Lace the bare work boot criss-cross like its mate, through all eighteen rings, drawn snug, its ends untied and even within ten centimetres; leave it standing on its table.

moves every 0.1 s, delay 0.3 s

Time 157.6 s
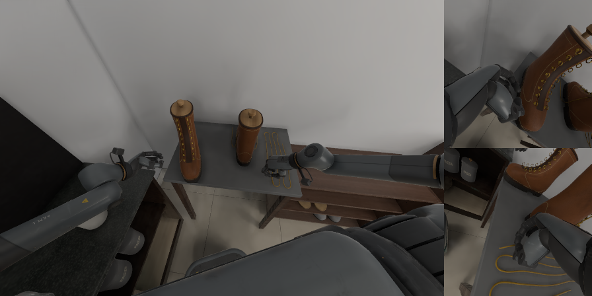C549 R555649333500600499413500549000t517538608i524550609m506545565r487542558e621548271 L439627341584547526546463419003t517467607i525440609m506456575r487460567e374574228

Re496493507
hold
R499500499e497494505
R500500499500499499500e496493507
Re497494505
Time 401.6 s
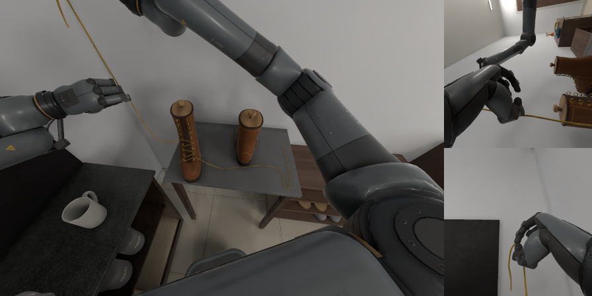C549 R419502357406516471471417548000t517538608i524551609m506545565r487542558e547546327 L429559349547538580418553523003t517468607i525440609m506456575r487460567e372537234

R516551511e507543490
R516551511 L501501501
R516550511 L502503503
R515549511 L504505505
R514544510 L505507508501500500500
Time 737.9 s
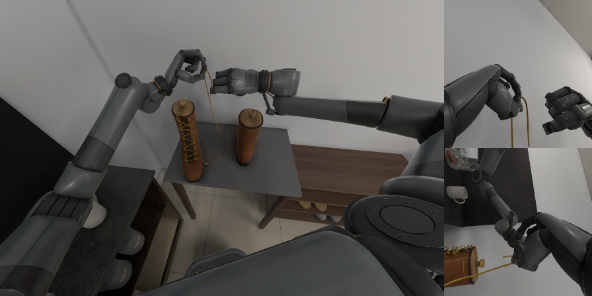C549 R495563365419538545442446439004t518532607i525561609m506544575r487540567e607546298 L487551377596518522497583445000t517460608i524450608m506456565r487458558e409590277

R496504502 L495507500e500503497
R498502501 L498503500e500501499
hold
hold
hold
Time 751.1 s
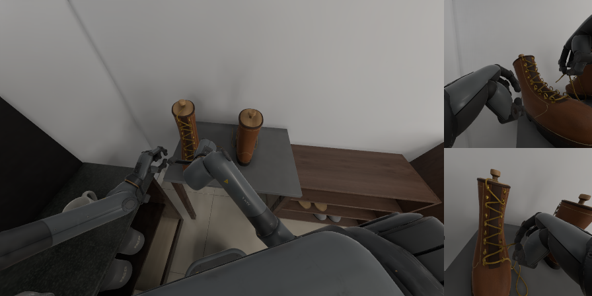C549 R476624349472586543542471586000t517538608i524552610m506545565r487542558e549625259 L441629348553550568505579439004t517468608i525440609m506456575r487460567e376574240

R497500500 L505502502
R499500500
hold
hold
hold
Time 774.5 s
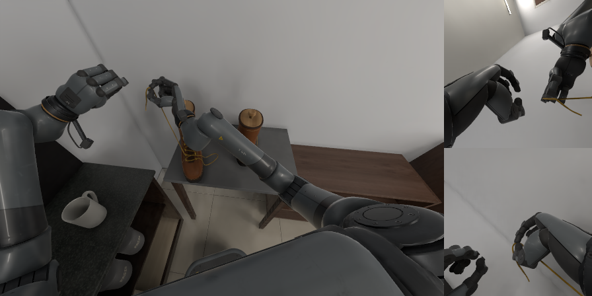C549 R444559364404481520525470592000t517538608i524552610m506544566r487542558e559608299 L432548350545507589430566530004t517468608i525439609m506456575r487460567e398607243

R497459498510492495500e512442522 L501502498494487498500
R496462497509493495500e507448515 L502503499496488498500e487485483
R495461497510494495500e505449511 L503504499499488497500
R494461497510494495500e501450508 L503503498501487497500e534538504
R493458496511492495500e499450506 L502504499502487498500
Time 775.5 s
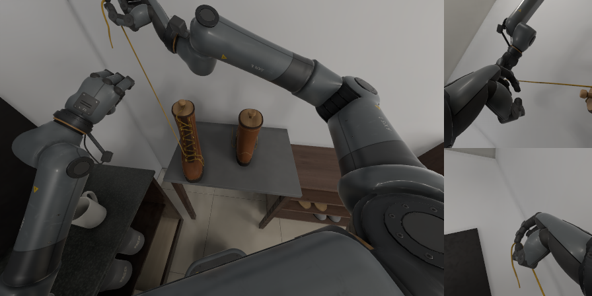C549 R439509361401499485490432572000t517538608i524552610m506544566r487542558e570546324 L433552349501519598435574486004t517468608i525439609m506456575r487460567e401612229

R492460497510493495500 L497506500504511506500
R495468498508495497500 L496505500500512507500e441411493
R498476497506497498500 L497504500498514508500e457410501
R500487498503498499500 L499503500496515508500
R500495500 L498502500494515508500
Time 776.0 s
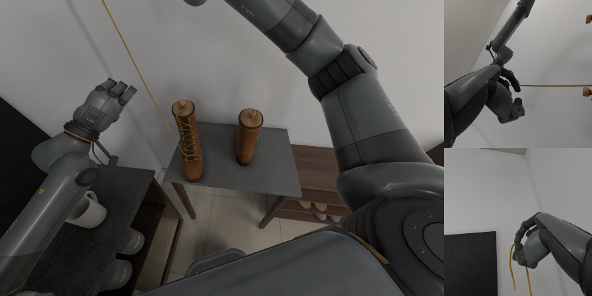C549 R435483358406514470472420552000t517538608i524552610m506544566r487542558e558534325 L433556349507505600429570502004t517468608i525439609m506456575r487460567e384595221

L497501501491515509500
L497500501490514509500
L498500500490512508500
R501499499 L499501500489511507500
L500501500491509505500
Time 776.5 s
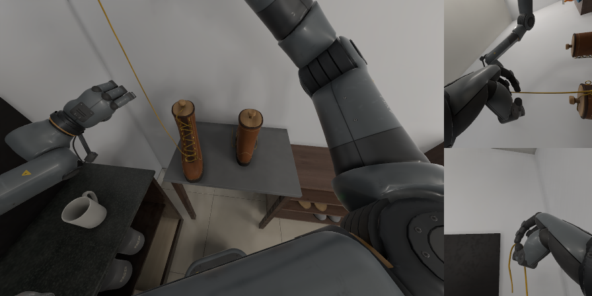C549 R433477357407518468468418547000t517538608i524552610m506544566r487542558e553532325 L432558349532517593421559516004t517468608i525439609m506456575r487460567e370555225

L500501501494505503500
L500500501497502502500
hold
hold
hold
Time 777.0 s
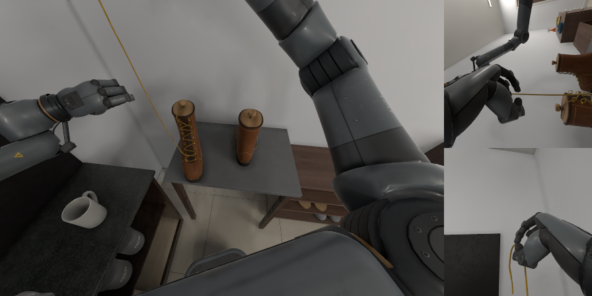C549 R434476357407518468468418547000t517538608i524552610m506544566r487542558e553532325 L432559349544536582418553521004t517468608i525439609m506456575r487460567e371547231

R500500500
hold
L501499500
hold
hold
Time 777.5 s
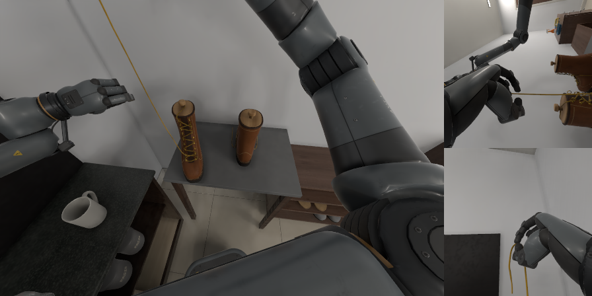C549 R434476357407518468468418547000t517538608i524552610m506544566r487542558e553532325 L432559349544537582418553521004t517468608i525439609m506456575r487460567e371546232

hold
hold
hold
hold
hold
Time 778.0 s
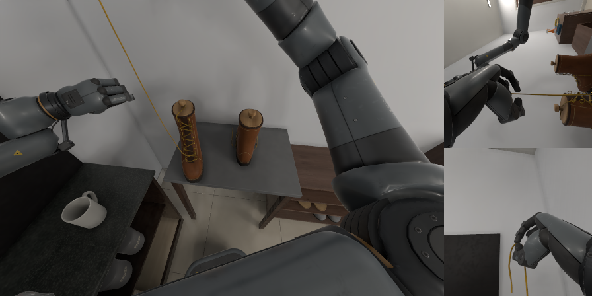C549 R434476357407518468468418547000t517538608i524552610m506544566r487542558e553532325 L432559349544537582418553521004t517468608i525439609m506456575r487460567e371546232

hold
hold
hold
R500499500
R500497500
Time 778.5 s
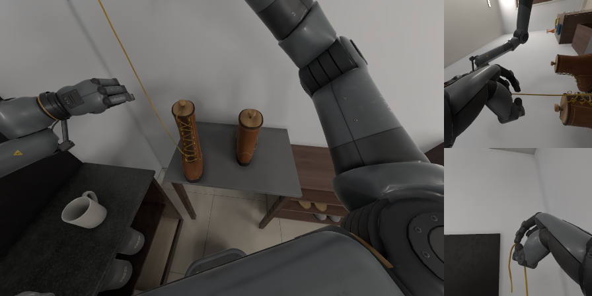C549 R434476357407518468468418547000t517538608i524552610m506544566r487542558e553532325 L432559349544537582418553521004t517468608i525439609m506456575r487460567e371546232

R500495499
R500494499
R500494500
R500494500
R501494499
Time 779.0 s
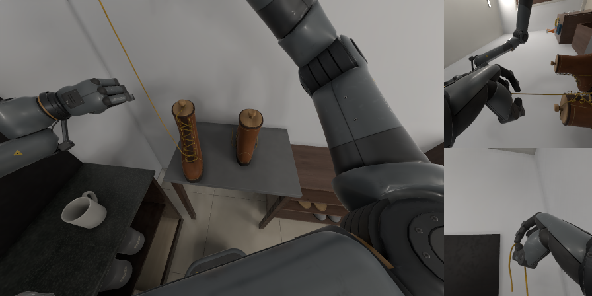C549 R434475357407518468468418547000t517538608i524552610m506544566r487542558e553532325 L432559349544537582418553521004t517468608i525439609m506456575r487460567e371546232

R501494499
R500494500
R500494500
R500494499
R500494499
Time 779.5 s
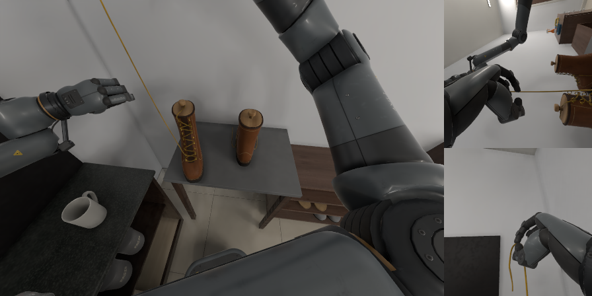C549 R434472357407518468468418547000t517538608i524552610m506544566r487542558e552530325 L432559349544537582418553521004t517468608i525439609m506456575r487460567e371546232

R500494500500501500500
R500494500
R501494499
R501494499
R500494500
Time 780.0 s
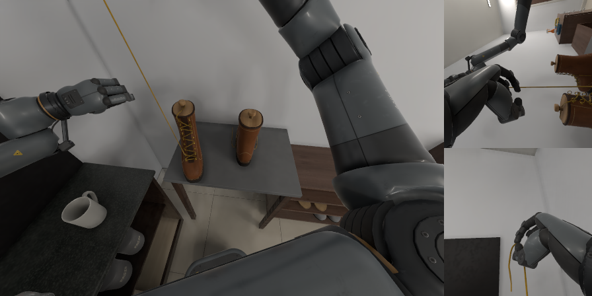C549 R434469357407518468468418547000t517538609i524552610m506544566r487542558e551528324 L432559349544537582418553521004t517468608i525439609m506456575r487460567e371546232

R500494500
R500494499
R500501499
hold
hold
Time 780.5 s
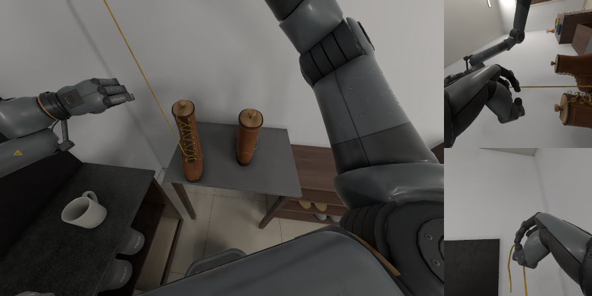C549 R434466357407518469469418547000t517538609i524551610m506544566r487542558e550526324 L432559349544537582418553521004t517468608i525439609m506456575r487460567e371546232

hold
hold
hold
hold
hold
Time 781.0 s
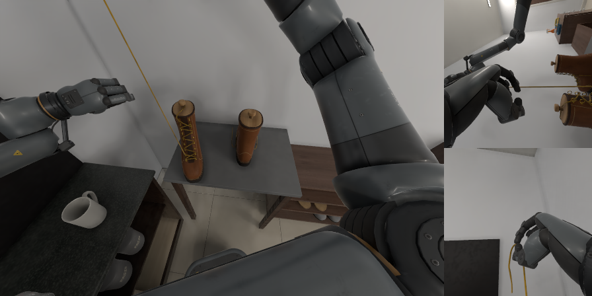C549 R434466357407517469469417547000t517538609i524551610m506544566r487542558e550526324 L432559349544537582418553521004t517468608i525439609m506456575r487460567e371546232

R497507499
R492516499
R484528499
R478538499
R476545499500499501500
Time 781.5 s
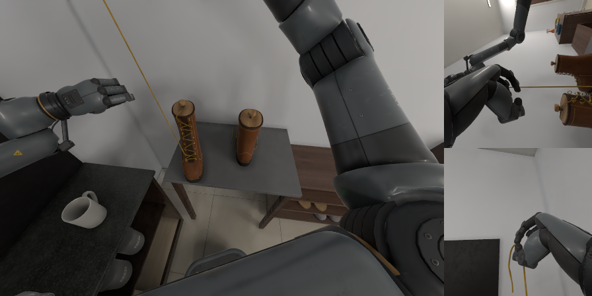C549 R433468357407517469469417547000t517538609i524551610m506544566r487542558e550527324 L432559349544537582418553521004t517468608i525439609m506456575r487460567e371546232

R478547499
R485549501e494532503
R494549503
R503550506
R510551509
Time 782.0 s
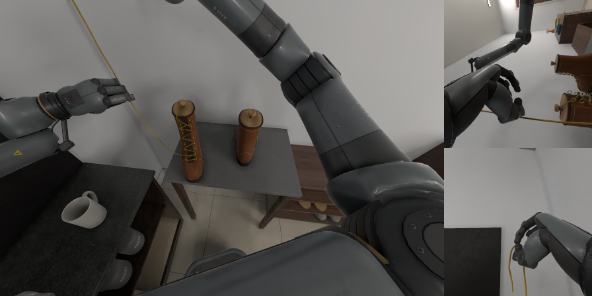C549 R422488356407517468469417547000t517538609i524551610m506544566r487542558e546541327 L432559349544537582418553521004t517468608i525439609m506456575r487460567e371546232

R513552511
R514552511e507543492
R514552510e506540490
R513551509e504539488 L501501501
R513550509e501537486 L503504504
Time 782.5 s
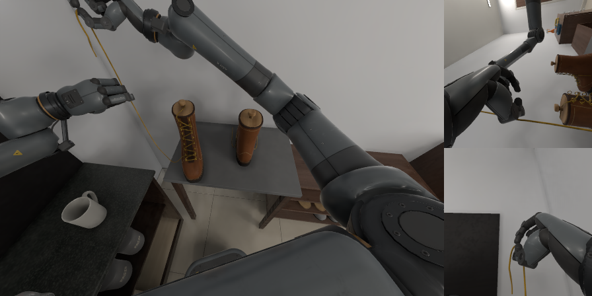C549 R424516360407517468469417547000t517538609i524551610m506544566r487542558e548563326 L432559349544537582418553521004t517468608i525439609m506456575r487460567e371546232

R513548510e500532486 L504506507
R512543509e501526487 L505508509
R512536508e501520489 L506509510500501500500
R512526506e502514492 L507510511
R511519505e502510494 L507510511
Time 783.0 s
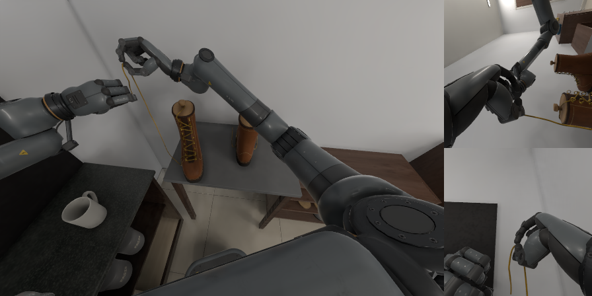C549 R431544365407517468469417547000t517538609i524551610m506544566r487542558e550583319 L433560350544537582418553521004t517468608i525439609m506456575r487460567e371548234

R509515504e502507496 L506508510
R507511504e502504497 L504507508
R504507502e501502499 L503505504
R502503501e500501500 L501502501
R501501500 L500500500
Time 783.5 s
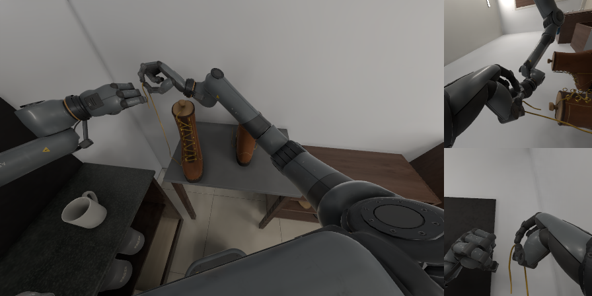C549 R437558368407517468469417547000t517538609i524551610m506544566r487542558e551591315 L436565356545537581418553522004t517468608i525439609m506456575r487460567e372553240

hold
hold
hold
hold
hold
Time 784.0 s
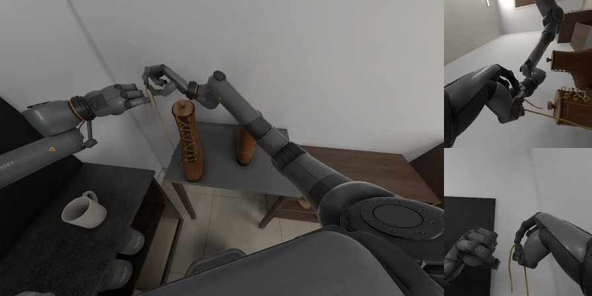C549 R439560369407517468469417547000t517538609i524551610m506544566r487542558e551592314 L437567358545537581418553522004t517468608i525439609m506456575r487460567e372554242

hold
L500501499
hold
L500500500
hold
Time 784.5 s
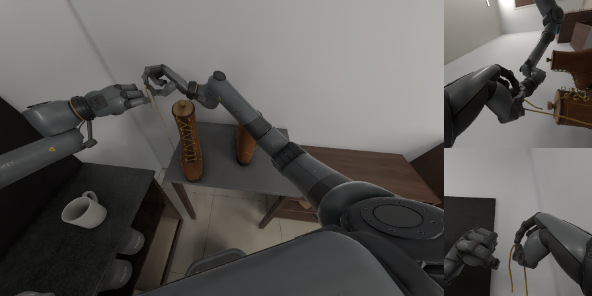C549 R439560369407517468469417547000t517538609i524551610m506544566r487542558e551592314 L437567358545537581418553522004t517468608i525439609m506456575r487460567e372554242

hold
hold
hold
hold
hold
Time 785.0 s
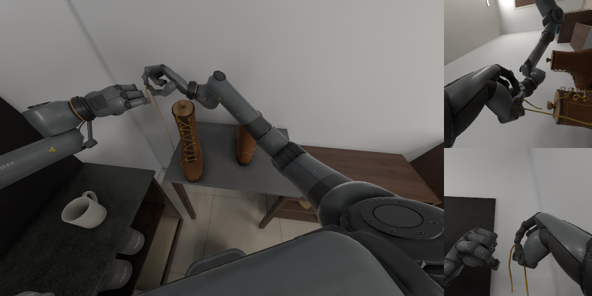C549 R439560369407517468469417547000t517538609i524551610m506544566r487542558e551592314 L437567357545537581418553522004t517468608i525439609m506456575r487460567e372554242

L501500500502501502500
L501501501504501505500
L501502503507500508500
L502503504510501511500
L503504504512501513500
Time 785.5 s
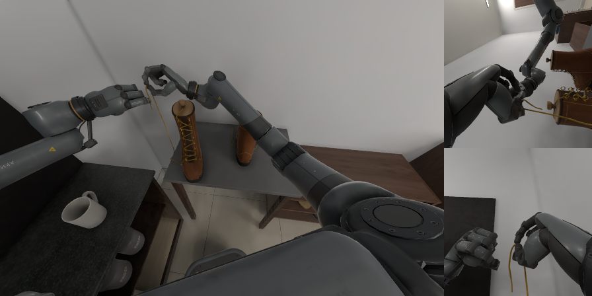C549 R439560369407517468469417547000t517538609i524551610m506544566r487542558e551592314 L437567357545536581417551523004t517468608i525439609m506456575r487460567e372554242

L503504504512501513500
L503504505511501512500
L503504507509501510500
L504504509506500507500
R500500500500500501500 L504504510503500504500
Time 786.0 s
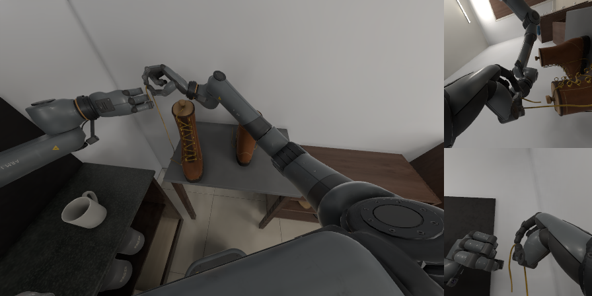C549 R439560369407517468469417547000t517538609i524551610m506544566r487542558e551592314 L438569360540529587410529532004t517468608i525439609m506456575r487460567e373554244

L504503508
L503501506
L501500503500500500500
hold
hold
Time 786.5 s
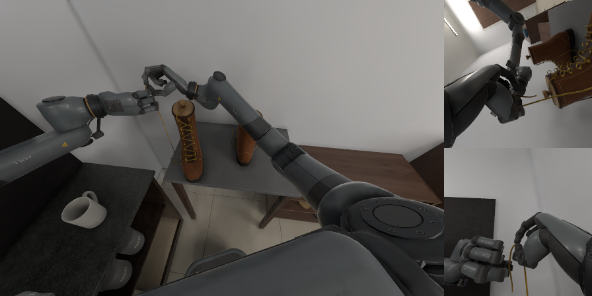C549 R438560369407516468469417547000t517538609i524551610m506544566r487542558e551592314 L440571364538524589407515535004t517468608i525439609m506456575r487460567e374556248

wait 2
Lt500496500i500502500
Lt500494500i500505500
hold
Lt500496500i500505500
Lt500497500i500505500
